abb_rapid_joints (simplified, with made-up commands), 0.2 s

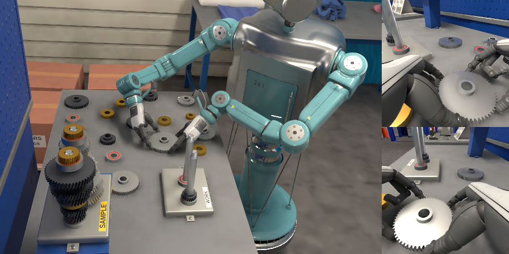R joints 21 46 -4 98 88 -69 0, 487 -275 14, -21 60 -77, 95 33 0, 57, tips 14 -3 124, 15 95 125, 6 43 74. L joints 64 -8 -88 91 2 -83 129, 462 -205 15, 21 -61 -77, -94 -33 0, 57, tips 14 2 124, 15 -96 125, 7 -44 74. Torso joints 220. Base. Camera 1452 382 879, -73 -39 -57, -52 85 10
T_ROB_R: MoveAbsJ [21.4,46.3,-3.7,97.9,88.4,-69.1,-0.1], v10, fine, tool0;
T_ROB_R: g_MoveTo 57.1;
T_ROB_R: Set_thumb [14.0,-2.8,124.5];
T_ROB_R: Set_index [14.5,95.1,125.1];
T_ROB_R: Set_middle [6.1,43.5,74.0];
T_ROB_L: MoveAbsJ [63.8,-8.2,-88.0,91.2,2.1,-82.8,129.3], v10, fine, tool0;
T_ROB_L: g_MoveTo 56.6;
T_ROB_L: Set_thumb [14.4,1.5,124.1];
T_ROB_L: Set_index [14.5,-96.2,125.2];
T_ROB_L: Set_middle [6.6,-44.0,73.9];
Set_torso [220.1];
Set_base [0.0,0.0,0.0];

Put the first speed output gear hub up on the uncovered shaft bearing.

T_ROB_R: MoveAbsJ [21.0,46.1,-4.0,99.1,87.9,-68.8,0.8], v30, fine, tool0;
T_ROB_R: g_MoveTo 40.0;
T_ROB_R: Set_thumb [16.0,19.2,125.5];
T_ROB_R: Set_index [16.5,73.1,126.1];
T_ROB_R: Set_middle [6.1,43.4,71.2];
T_ROB_L: MoveAbsJ [63.9,-9.2,-87.8,89.7,2.1,-82.2,129.1], v30, fine, tool0;
T_ROB_L: g_MoveTo 41.6;
T_ROB_L: Set_thumb [16.4,-14.4,125.1];
T_ROB_L: Set_index [15.5,-82.2,127.2];
T_ROB_L: Set_middle [6.6,-44.0,70.9];
